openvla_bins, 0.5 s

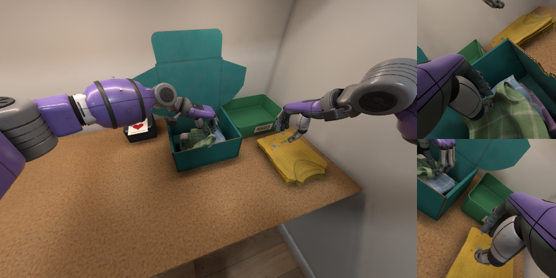R 241 -18 436, -1 69 73, -35 -68 64, 32, tips 15 23 124, 21 70 125, 4 70 125, -13 71 121. L 4 -30 555, 20 63 75, -93 36 -5, 0, tips 16 -43 121, 21 -58 124, 4 -57 124, -13 -55 121. Base. Head 0 46. Camera 463, 0 -70 -72

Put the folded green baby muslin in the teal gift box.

128 128 128 128 128 128 85 128 128 128 128 128 128 128 128 128 128 128 128 132 128 131 128 128 128 48 127 143 132 128 121 130 128 123 129 128 122 128 128 128 128 128 128
